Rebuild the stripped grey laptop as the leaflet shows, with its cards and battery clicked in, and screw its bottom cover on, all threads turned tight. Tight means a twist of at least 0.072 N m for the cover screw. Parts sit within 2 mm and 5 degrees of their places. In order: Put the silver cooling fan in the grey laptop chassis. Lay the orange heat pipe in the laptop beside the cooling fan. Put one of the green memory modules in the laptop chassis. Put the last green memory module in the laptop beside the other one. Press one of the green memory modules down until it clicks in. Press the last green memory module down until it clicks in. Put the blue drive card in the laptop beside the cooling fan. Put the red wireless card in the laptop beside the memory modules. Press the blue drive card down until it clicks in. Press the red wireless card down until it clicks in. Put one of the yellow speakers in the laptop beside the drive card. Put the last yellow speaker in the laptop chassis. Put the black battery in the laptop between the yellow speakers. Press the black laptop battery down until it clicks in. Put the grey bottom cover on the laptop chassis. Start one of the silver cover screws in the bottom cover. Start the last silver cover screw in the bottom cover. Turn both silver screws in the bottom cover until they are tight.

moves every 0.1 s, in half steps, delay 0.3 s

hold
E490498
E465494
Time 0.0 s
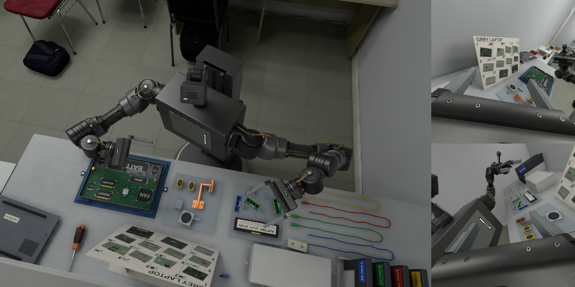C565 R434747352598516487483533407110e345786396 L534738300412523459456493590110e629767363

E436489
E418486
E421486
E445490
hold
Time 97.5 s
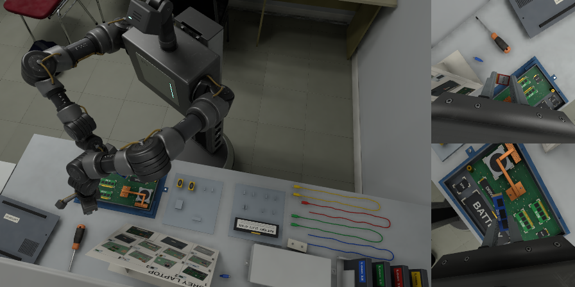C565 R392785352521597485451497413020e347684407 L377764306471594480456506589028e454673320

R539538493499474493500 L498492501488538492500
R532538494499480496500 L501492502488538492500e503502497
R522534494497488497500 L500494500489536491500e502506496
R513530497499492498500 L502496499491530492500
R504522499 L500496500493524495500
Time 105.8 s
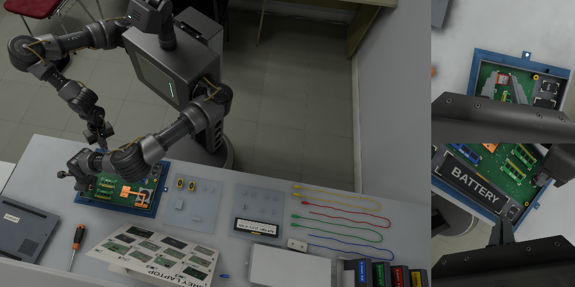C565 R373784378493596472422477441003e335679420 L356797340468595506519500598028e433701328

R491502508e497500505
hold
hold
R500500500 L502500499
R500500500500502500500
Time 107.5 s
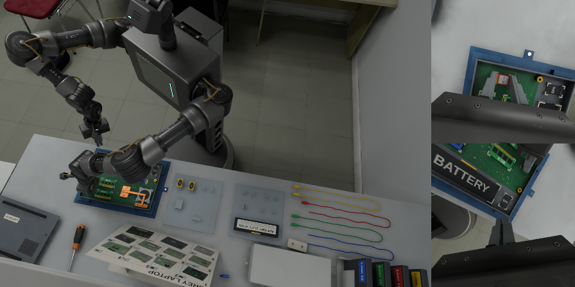C565 R366784383489595471418474448003e332679424 L356802341469595506519500598028e432705329

hold
L500500500500502500510
L500500500500502500507
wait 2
L500498500
L500492500
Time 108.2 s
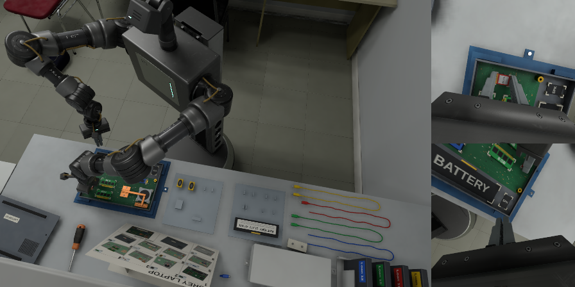C565 R366784383489595471418474448003e332679424 L356803341469595507519499598036e432705329

L497490500
L494494500498498501500
L493498501
hold
hold
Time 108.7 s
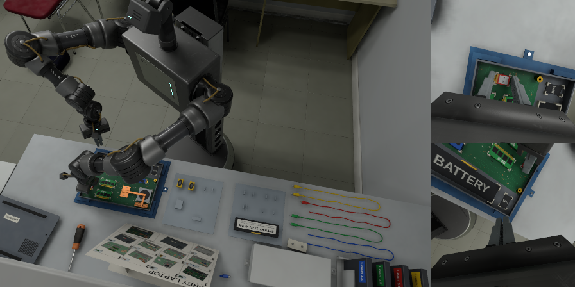C565 R366784383489595471418474448003e332679424 L356802341469595507520500598035e432705329

hold
L500500500500500500471
hold
hold
hold
hold
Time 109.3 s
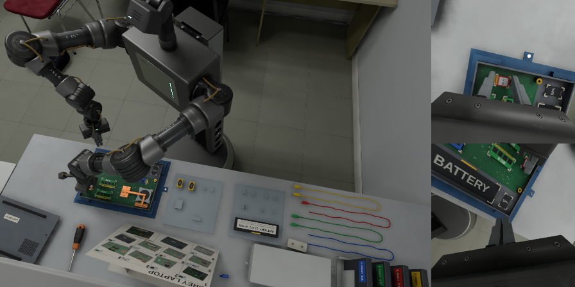C565 R366784383489595471418474448003e332679424 L355801341468595506519500598034e431705329

hold
L501502502
L501506502
L500508500
L500510500
L502514499
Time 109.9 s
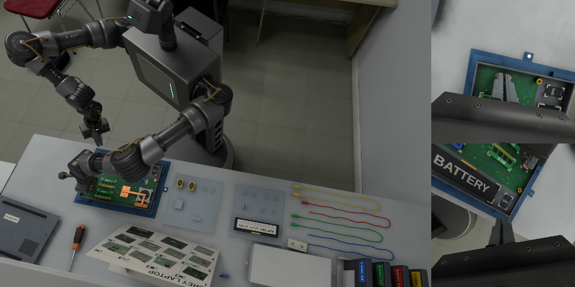C565 R366784383489595471418474448003e332679424 L355802341468595506519500598003e431705329

L502520499
L502524499
L502530499
L500532500
L499536498
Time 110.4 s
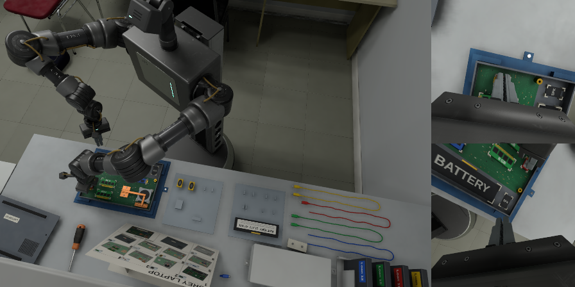C565 R367784383489595471418474448003e332679424 L355802341468594506519501598003e431706329

L499538498
L499540498
L499542498
hold
hold
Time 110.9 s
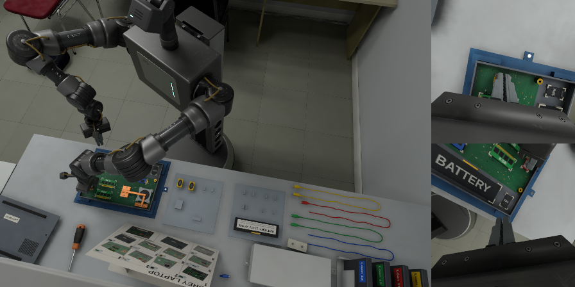C565 R367784384489595470419474448003e331679424 L355802341467594505519501598003e431706329

R493504495 L499526498
L499510498
L502492499502498499500e503482497
L505472496502494499500
L511450491500482500500
L518440487502472499500
L525444481502464499500
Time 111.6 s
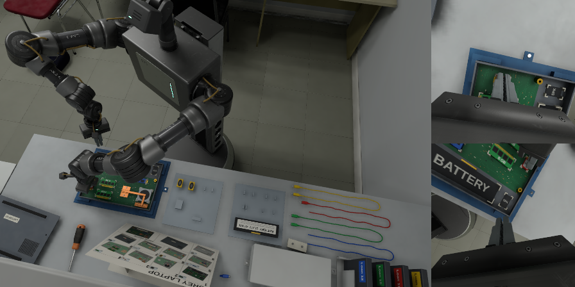C565 R366785383489595471418475448003e331679424 L355802341468595506518500598003e431705329

L533454471502462499500
L539466466501462502500
L545472461501460502500
L552476460501460502500
L554480458501460502500
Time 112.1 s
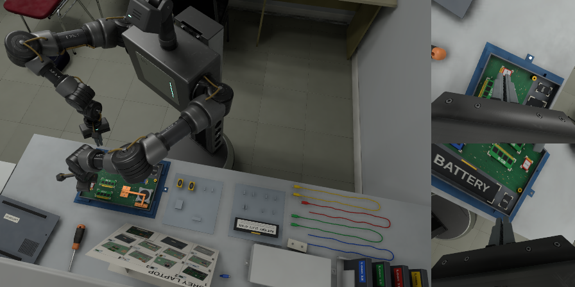C565 R366784383489595471418474448003e331679424 L360790337468595499495499600003e436696325

L554482458501462502500
L553484457501462502500e543482476
L551484458501462502500
L549484462501464502500
L543484468501470502500
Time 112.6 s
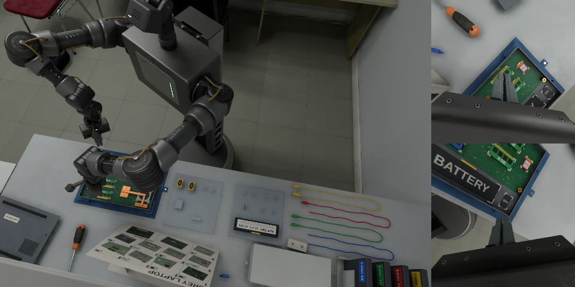C565 R366784383489595471418474448003e331679424 L373784327468594490462497592003e447692317

L537490473501476502500
L527494479501482502500
L518494484500486500500
L509496492500492500500
hold
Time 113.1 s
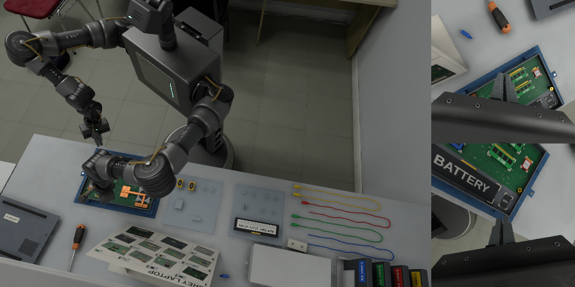C565 R366784383489595471418474448003e331679424 L384780318471594482438495578003e457689312

hold
hold
B497500502
B487500507
B473500513
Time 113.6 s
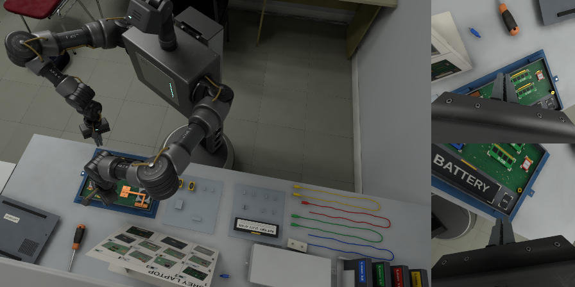C565 R366784383489595471418474448003e331679424 L386779316472594481433495574003e459688312

B460500515
B451500517
B444500522
L501496504 B439500526
B440500528
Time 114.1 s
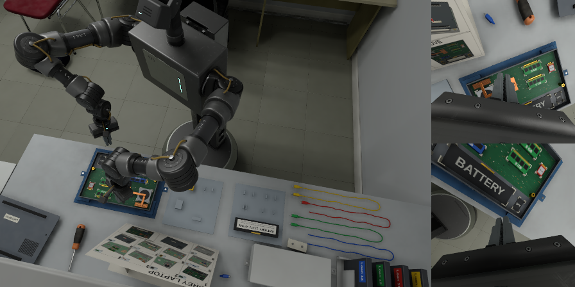C565 R379785386491595471422475443003e340679425 L403780320473594479428495569003e473688320

R501500497 L501502497 B445500528
B452500525
B462501520
L495502499 B474501513
R494504497 B488501507
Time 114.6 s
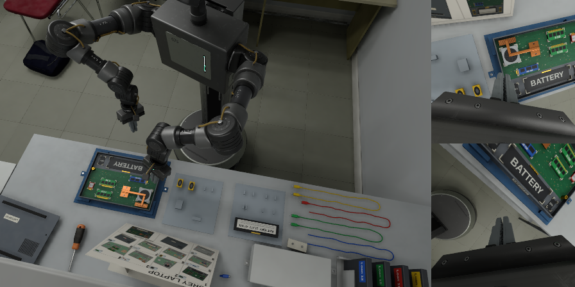C565 R406784403494595469429474435003e362679437 L438779341475594476421495561003e506688347

B497501510
B501501523
L503502496 B501501541
R507498501 L509498500 B501501555
R509496500 B500501564
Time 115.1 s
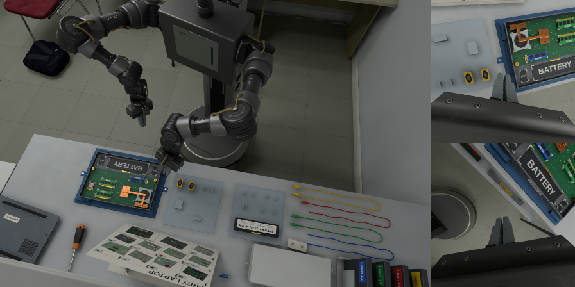C565 R413784408496595469432474432003e370679442 L448779347477594475418495558003e518688358

R504498500500498500500 L504500500 B500501568
B500501566
L498500501 B500501560
B500501549
B500501533
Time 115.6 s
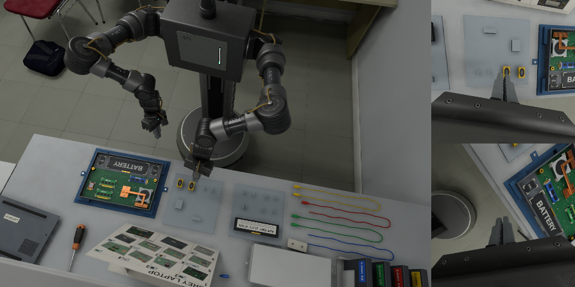C565 R435784392503595469449474418003e383679418 L482780340482594470408495538003e545688366

L496498501 B500501516
R494502501 L492500501
hold
hold
hold
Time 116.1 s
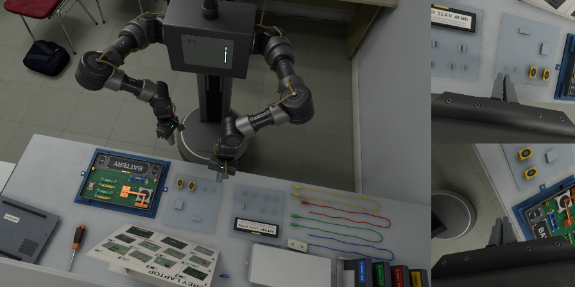C565 R449784385507595470461475412003e397679401 L503779340486594468403495526003e565688375

hold
L486502502500500500529 B500500500
L468506505500498498500
L444512506
L430516508499496496500
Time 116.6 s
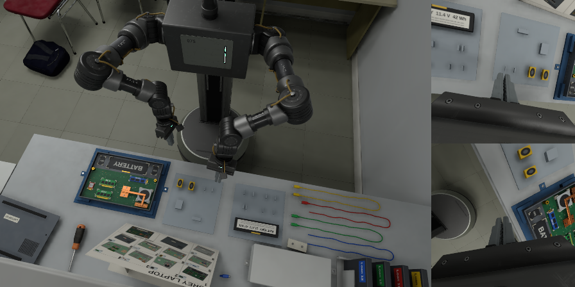C565 R449784385507595469460475412003e396679401 L502780340487594468403495526003e565688375

L422522509
L422526509501496496500
L430532506501496496500
L442536504500496498500
L460542502500496498500
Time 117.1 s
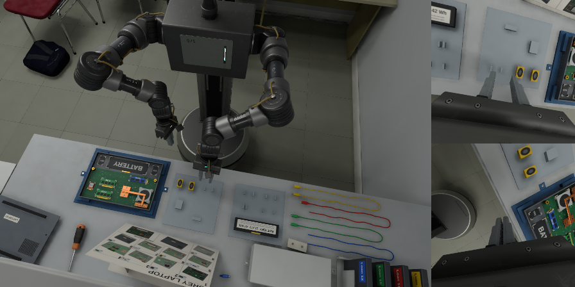C565 R448785385507595469460475412003e396679401 L487783341490594468403497523032e550691374

L474542500
L485538496500498498500
L491530495
L495524497
L497518496
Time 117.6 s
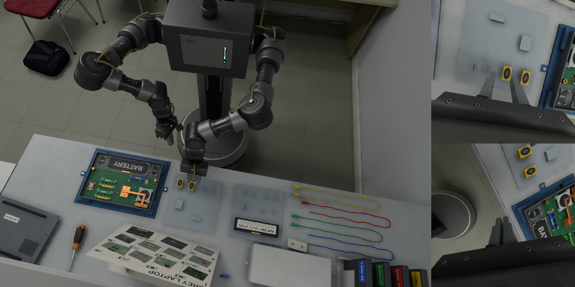C565 R448785385507595469460475412003e396679401 L475793342493595469402499521032e534699375

L499510496
hold
hold
hold
hold
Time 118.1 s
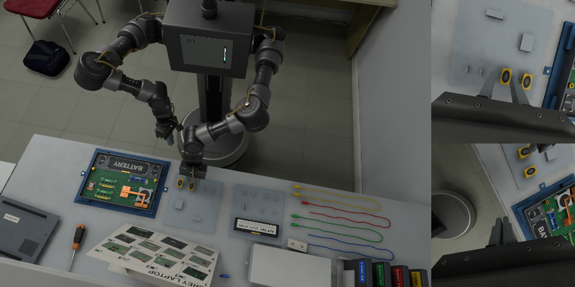C565 R448785385507595469460475412003e396679401 L474798341493595468402500520032e531704376

L494510501
L488520502
L486524500
L490522497
L495520497500498500500
L499518496e486506504
Le494500501
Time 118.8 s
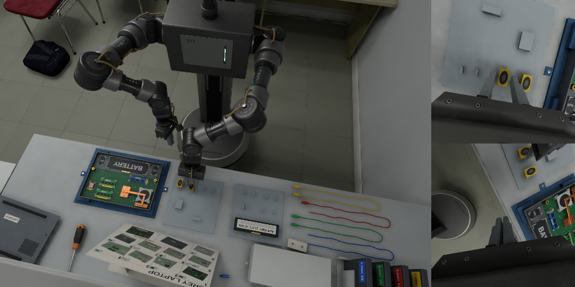C565 R448785385507595470460475412003e396679401 L472801341493595468402500520032e529706376

L500502498
hold
hold
hold
L500500500500500500488
